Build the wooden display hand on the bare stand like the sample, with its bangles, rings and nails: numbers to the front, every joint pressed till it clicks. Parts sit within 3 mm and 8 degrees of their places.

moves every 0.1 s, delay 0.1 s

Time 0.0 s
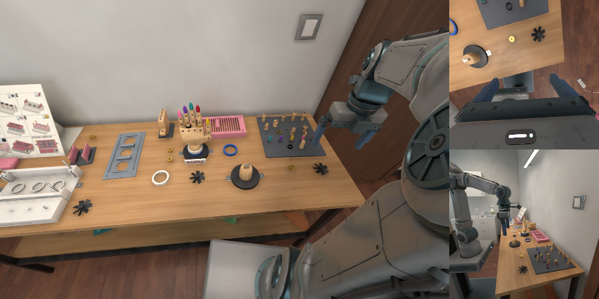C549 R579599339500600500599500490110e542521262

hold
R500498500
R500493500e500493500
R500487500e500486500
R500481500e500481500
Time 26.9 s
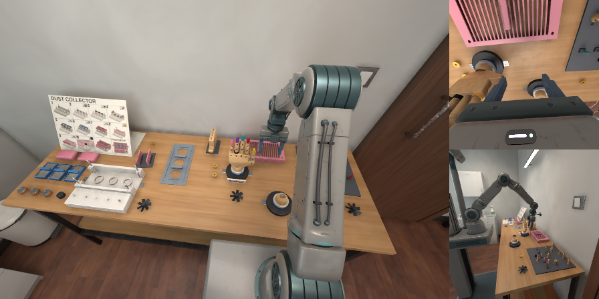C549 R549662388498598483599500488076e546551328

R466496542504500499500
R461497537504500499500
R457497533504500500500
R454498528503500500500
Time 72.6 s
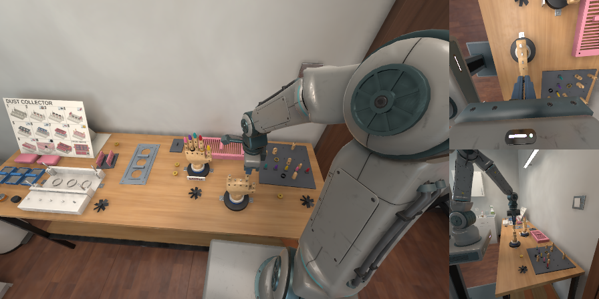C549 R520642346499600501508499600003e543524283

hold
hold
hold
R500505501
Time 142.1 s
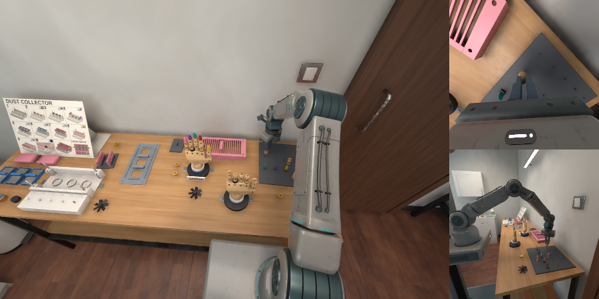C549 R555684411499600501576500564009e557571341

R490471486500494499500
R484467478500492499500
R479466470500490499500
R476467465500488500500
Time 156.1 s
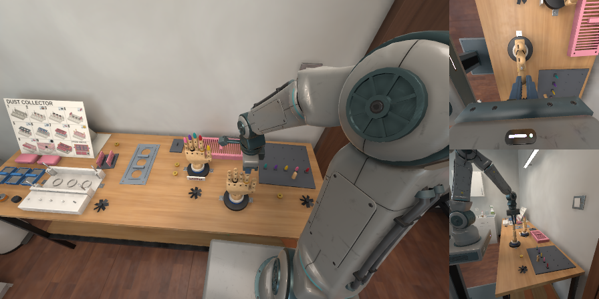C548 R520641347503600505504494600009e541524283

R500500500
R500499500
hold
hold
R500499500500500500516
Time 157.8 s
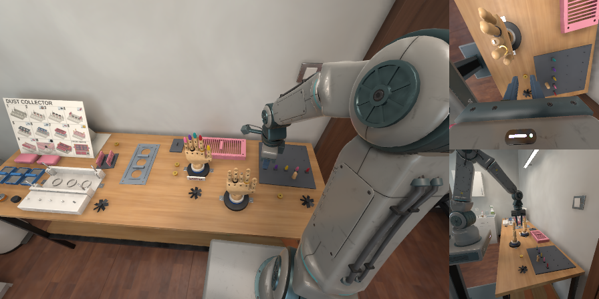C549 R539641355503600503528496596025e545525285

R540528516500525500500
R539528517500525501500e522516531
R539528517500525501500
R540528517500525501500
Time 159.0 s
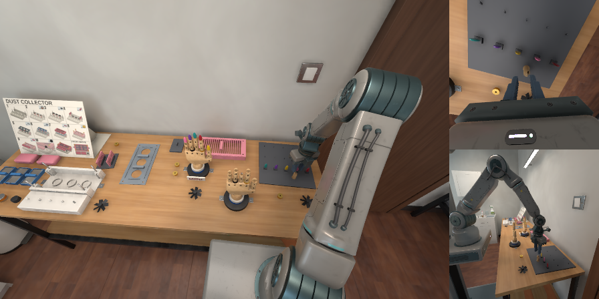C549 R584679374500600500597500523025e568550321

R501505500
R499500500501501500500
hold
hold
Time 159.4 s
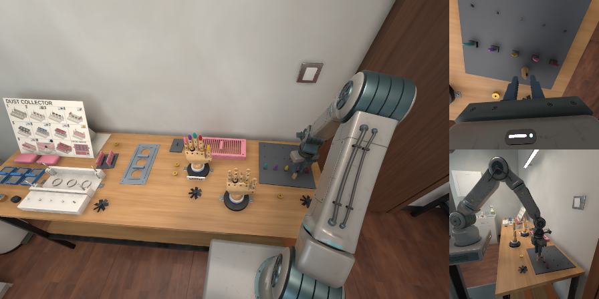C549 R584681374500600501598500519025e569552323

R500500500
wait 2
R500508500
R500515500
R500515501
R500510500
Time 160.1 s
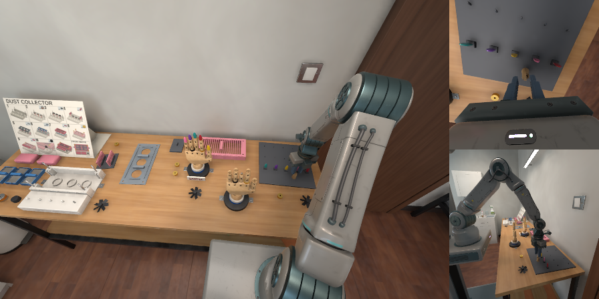C549 R584684374500600501598500519025e569554325

hold
hold
R500500500
hold
R500500500500500500475
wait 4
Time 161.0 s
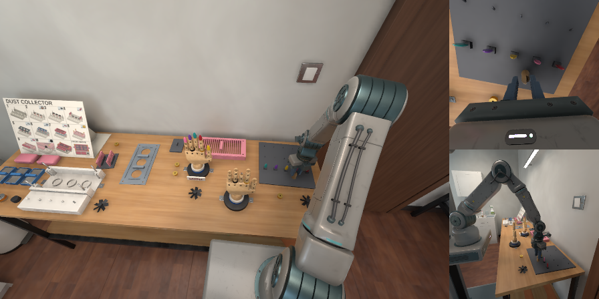C549 R584687374500600501598500519025e570555326

hold
hold
hold
hold
R500495500
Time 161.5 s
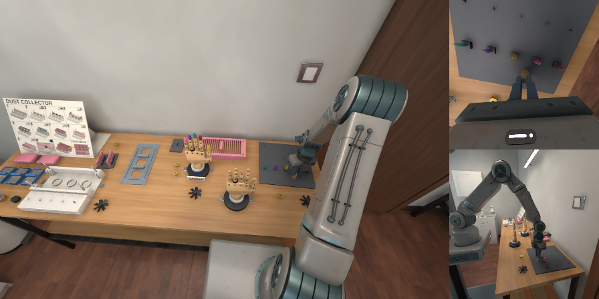C549 R584687374500600501598500519009e570555326

R500491500
R500488500
R500489500
R500493500
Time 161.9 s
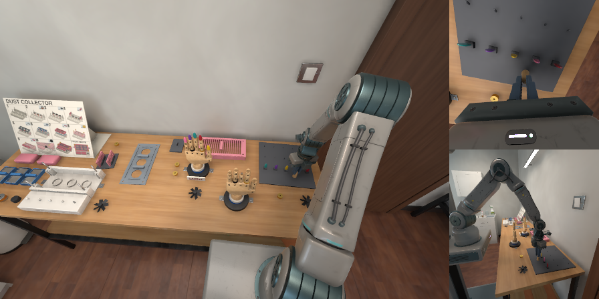C549 R584683374500600501598500519009e569553325

hold
hold
hold
hold
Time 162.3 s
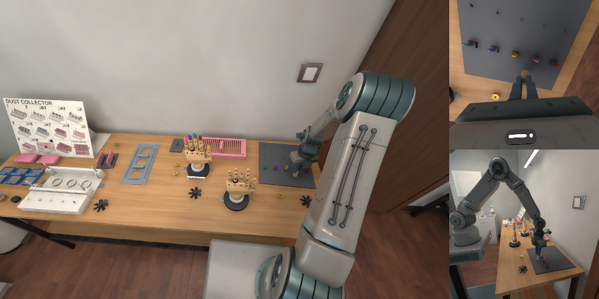C549 R584682374500600501598500519009e569552324

R498491499500503500500
R495482498500506500500
R487472495500511500500
R479466492500517500500
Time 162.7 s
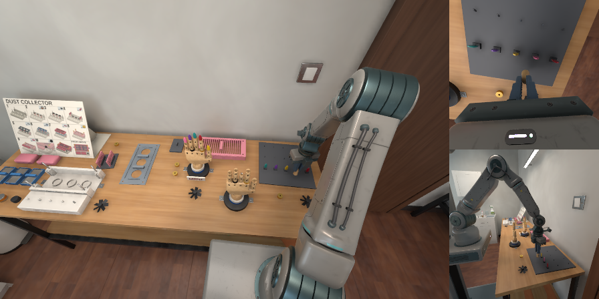C549 R582677373500600501599500512009e567549322

R472464489500522500500
R467464487500525501500
R465466486499527501500
R463467485499527500500
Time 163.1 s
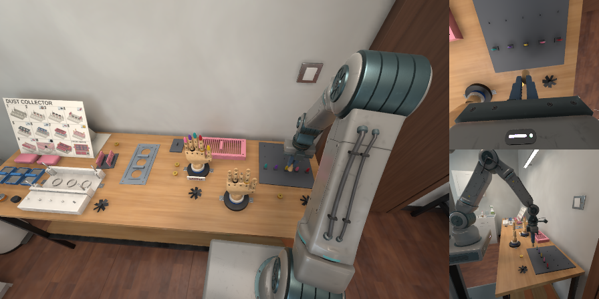C549 R570661369500600502598501478009e555538312

R462468485500526500500
R462468485500526501500
R463468485500527501500
R463468486500527500500
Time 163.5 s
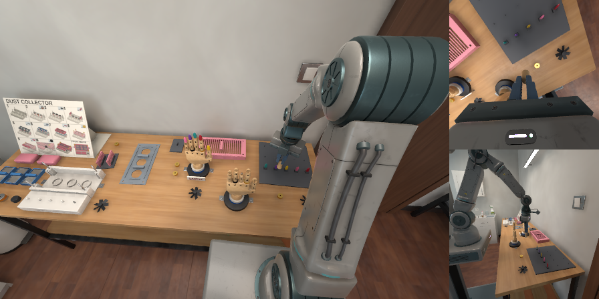C549 R553647362500600501581501442009e543530299

R463469485500527500500
R463469485500527500500
R463469485499527500500
R462469485499527501500
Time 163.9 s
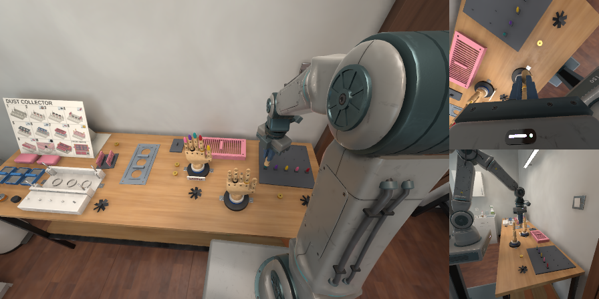C549 R537633355501600502552501414009e538524284

R460472485500527501500
R460478485500526500500
R467495487500525500500
R476512491500522500500
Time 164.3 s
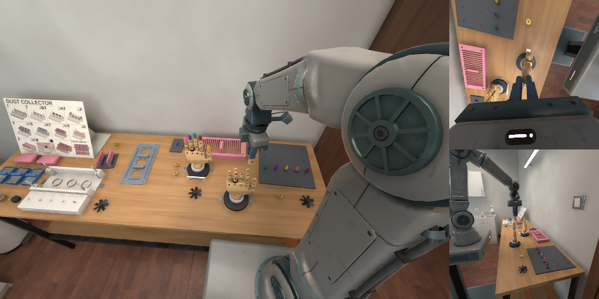C549 R520622349501600501515501401009e537522273

R487518495500517500500
R495515498500511500500
R499508499500506500500
hold
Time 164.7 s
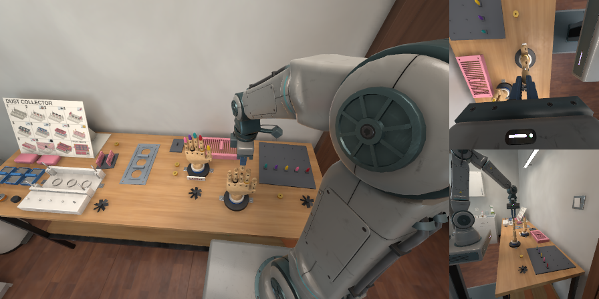C549 R515629347501600501492501400009e535522275

hold
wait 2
R500508501
R500515501
R500515500
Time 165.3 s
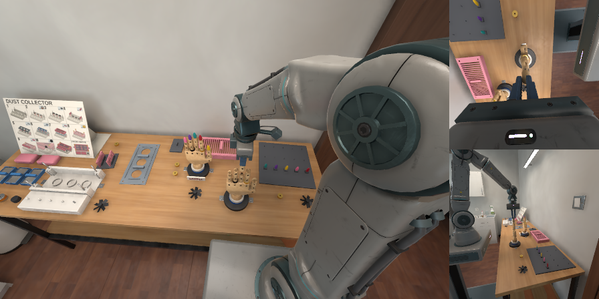C549 R514630347501600501491501400009e534523276

R500511500
R500508499
R500505500
R500503500
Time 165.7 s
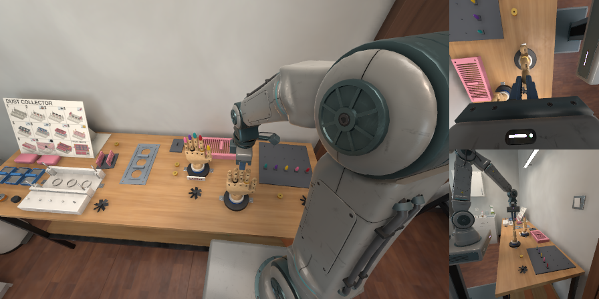C549 R514635347501600501491501400009e533523279

hold
hold
hold
R500504500
R500509500
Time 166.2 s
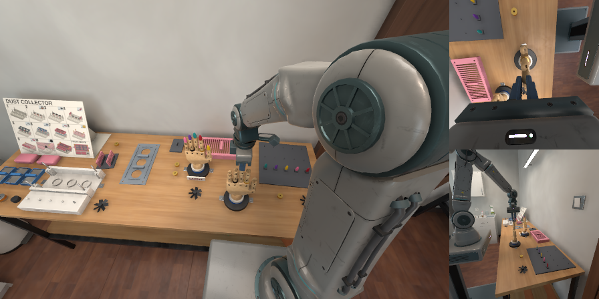C549 R515636347501600501491501400009e533523280

R500511500
R500513499
R500514499
R499513499499500500500
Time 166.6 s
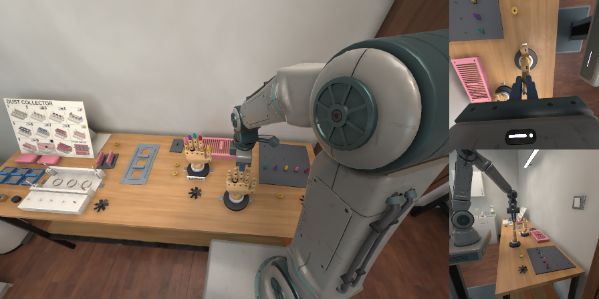C548 R514638348501600502491502400009e533524281

hold
hold
R500506500
R500500500
R500499500
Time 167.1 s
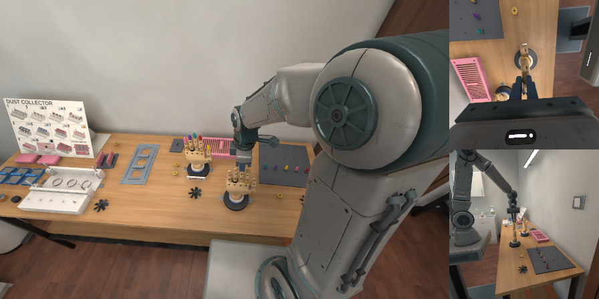C549 R514638347501600502492502400009e533524281

hold
hold
R499498500500500500511
hold
hold
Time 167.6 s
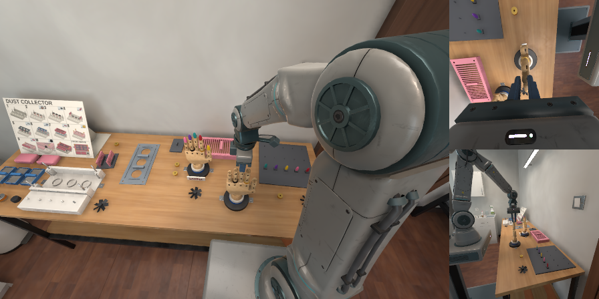C549 R514637347501600501492501400020e533523280

hold
R501495500
R501486500
R508484505
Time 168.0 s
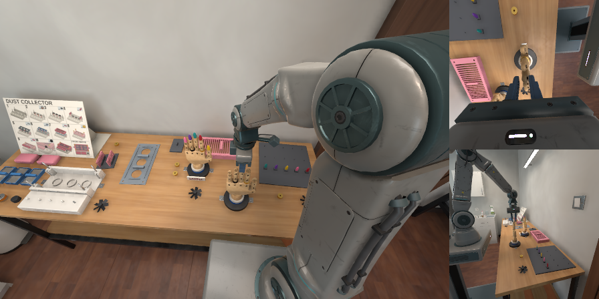C549 R514636347501600501492501400020e533523279

R522490513
R533504520
R538518523
R539527524
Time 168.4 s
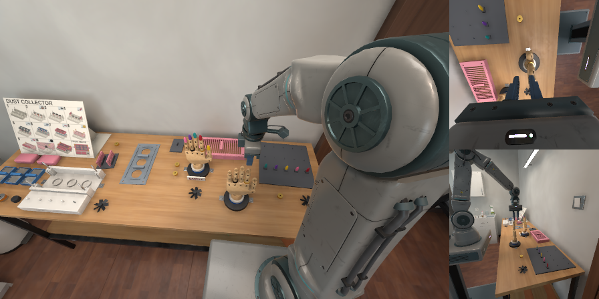C549 R523633352501600501492501400020e535523280

R539530524500501500500
R539531524
R539531524
R539531523
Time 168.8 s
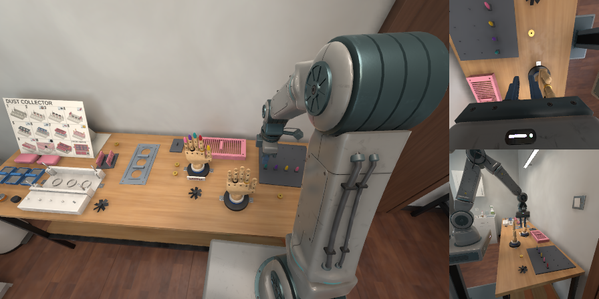C549 R540645362501600501491501400020e536528296

R539531523500501500500
R538530523
R538531524
R538532523
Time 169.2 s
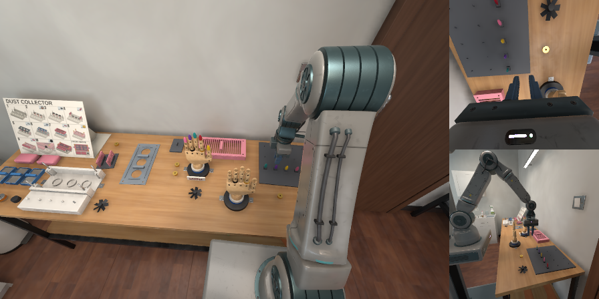C549 R557659373500600500490500401020e542537312

R536533522
R531533519500501501500
R524532515
R517527510
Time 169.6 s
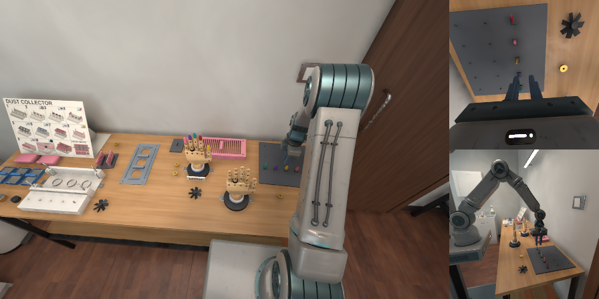C549 R572673382500600500489500401020e552550326

R509520505
R503512502
hold
hold
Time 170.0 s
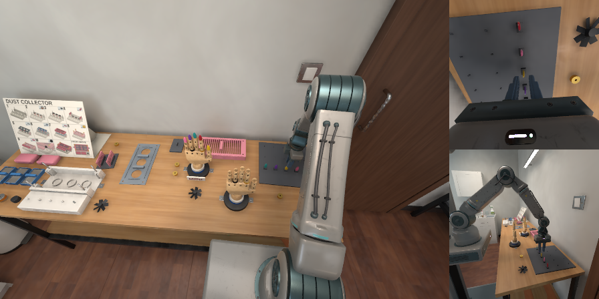C549 R577683385499600500489500401020e556557332

hold
R500500500
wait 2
R500507500
R500513500
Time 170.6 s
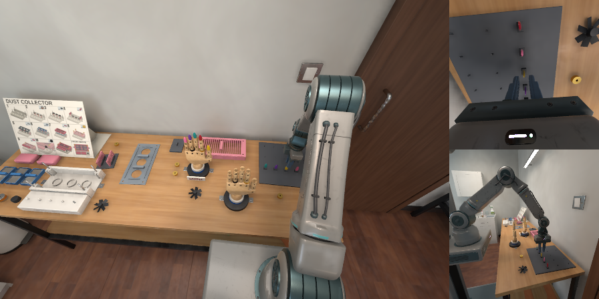C549 R577683385499600500489500401020e556557332

R500513500
R500509500
R500507500
R500505500
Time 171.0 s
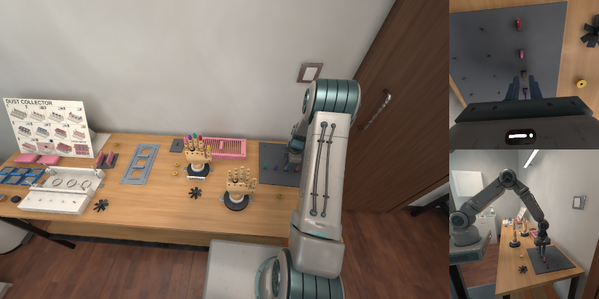C549 R577688385499600500489500401020e557560335

hold
hold
R500500500
hold
R500500500500500500480
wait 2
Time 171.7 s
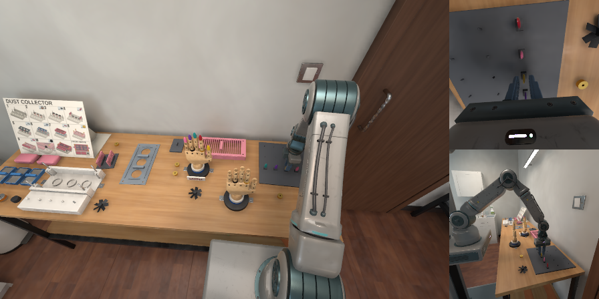C549 R577689385499600500489500401020e557561335

hold
hold
hold
R500499500
R500496500
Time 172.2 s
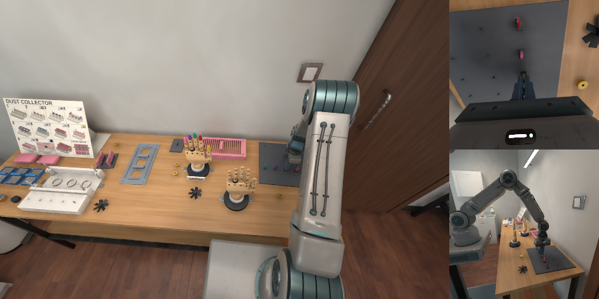C549 R577689385499600500489500401002e557561335

R500492500
R500489500
R500490500
R500494500
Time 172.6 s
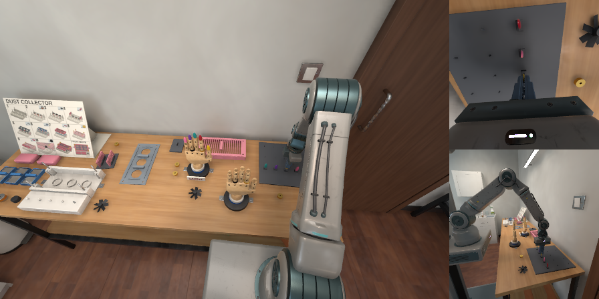C549 R577686385499600500489500401002e556559334

hold
hold
hold
hold
R499492498
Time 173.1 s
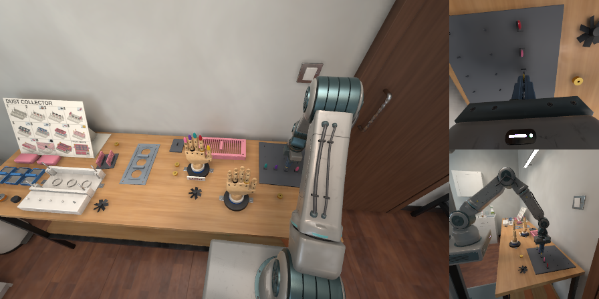C549 R577685385499600500489500401002e556558333

R496482496
R489473490
R481468484
R474467478500499500500
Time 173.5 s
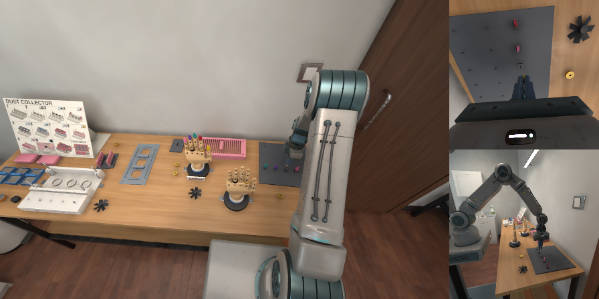C549 R574676382499600500489500401002e554553329

R469470474
R467472473e483472468
R466473472499499500500e484474466
R466474471
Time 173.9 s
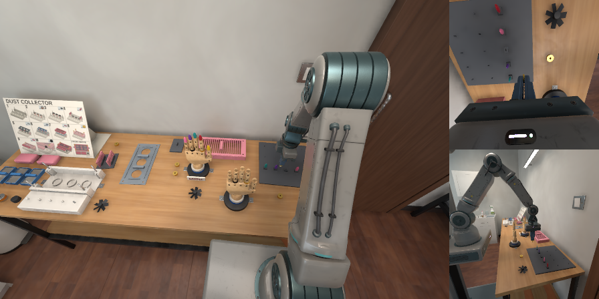C549 R560663371500600501490501401002e546540316

R465474471500499500500
R466474472
R466474472
R466475472499499500500
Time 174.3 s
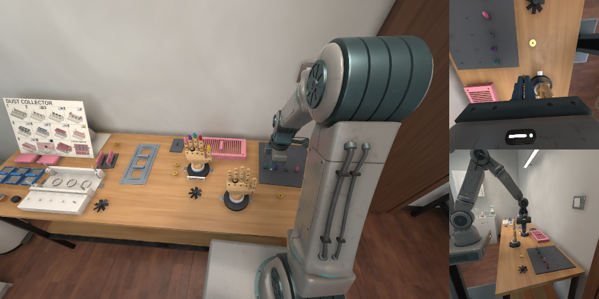C549 R545651359500600501491501400002e539530300

R466477471
R469484474
R474493478500499501500
R483503487
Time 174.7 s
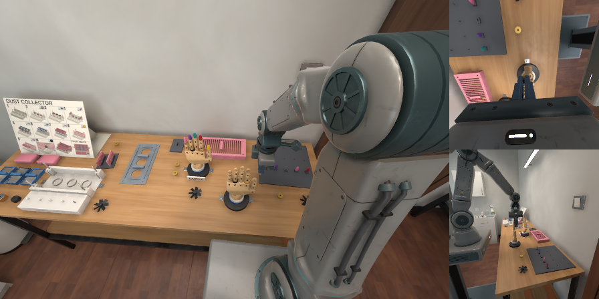C549 R531643347500600501492501400002e536524284

R492509494
R497507498
hold
hold
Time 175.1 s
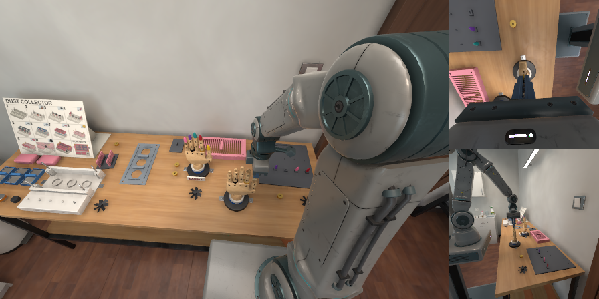C549 R528645344500600501493501400002e535524282

R501500500
hold
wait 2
R500508500
R500514500
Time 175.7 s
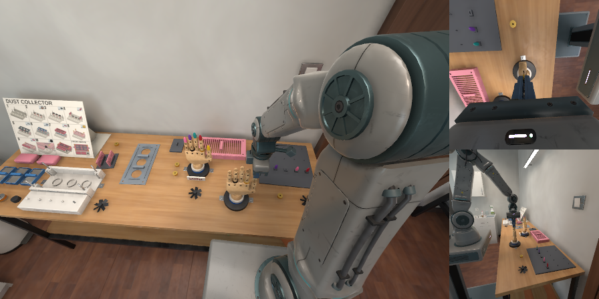C549 R528645344500600501493501400002e535524282

R500513500
R500509500
R500505500
hold
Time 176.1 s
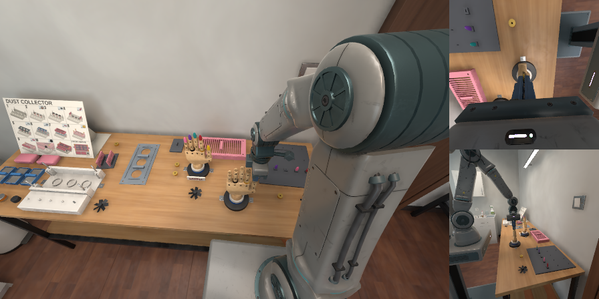C549 R528651344500600501493501400002e534525286

hold
hold
R500502500
R500505500
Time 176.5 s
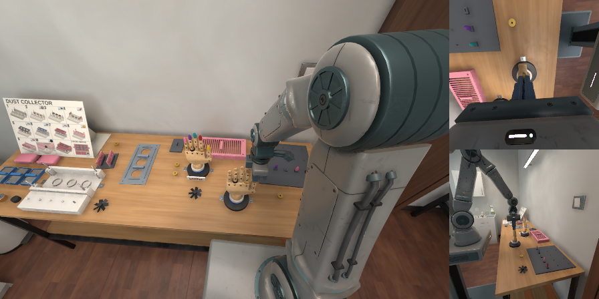C549 R528651344500600501493501400002e534525287

R500506500
R500507500
hold
R500508500
hold
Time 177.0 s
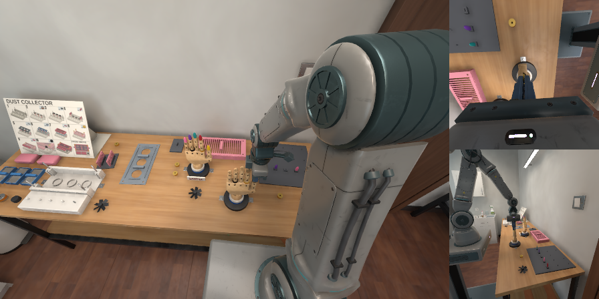C548 R528652344499600501493501400002e534525288

hold
R500503500
R500500500
R500499500
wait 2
